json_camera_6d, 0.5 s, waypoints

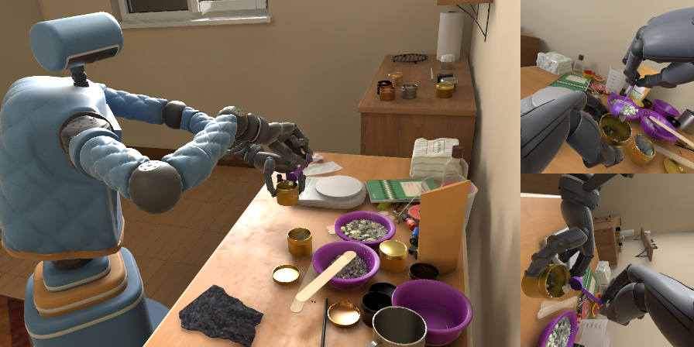R 110 -32 1121, 74 67 7, 41 -52 75, 0, tips 17 40 123, 24 54 124, 6 53 124, -14 42 56. L 72 43 1196, 21 84 -50, -98 16 -14, 52, tips 17 -10 124, 27 -80 125, 6 -78 125, -14 -43 57. Camera 667, -9 -90 -43
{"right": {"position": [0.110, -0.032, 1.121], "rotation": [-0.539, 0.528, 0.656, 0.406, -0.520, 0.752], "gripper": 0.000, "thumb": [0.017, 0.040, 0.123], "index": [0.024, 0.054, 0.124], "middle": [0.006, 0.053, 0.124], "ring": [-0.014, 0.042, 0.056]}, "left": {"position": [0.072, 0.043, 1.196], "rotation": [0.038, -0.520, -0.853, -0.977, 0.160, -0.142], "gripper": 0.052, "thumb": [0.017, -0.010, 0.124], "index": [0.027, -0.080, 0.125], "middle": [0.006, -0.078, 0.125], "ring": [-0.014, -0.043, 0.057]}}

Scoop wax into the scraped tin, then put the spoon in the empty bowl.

{"right": {"position": [0.097, -0.012, 1.103], "rotation": [-0.413, 0.365, 0.834, 0.306, -0.807, 0.504], "gripper": 0.000, "thumb": [0.020, 0.057, 0.116], "index": [0.023, 0.043, 0.120], "middle": [0.006, 0.047, 0.121], "ring": [-0.013, 0.042, 0.056]}, "left": {"position": [0.072, 0.043, 1.196], "rotation": [0.039, -0.520, -0.853, -0.977, 0.160, -0.142], "gripper": 0.038, "thumb": [0.018, -0.024, 0.123], "index": [0.026, -0.071, 0.124], "middle": [0.006, -0.071, 0.123], "ring": [-0.013, -0.043, 0.057]}}
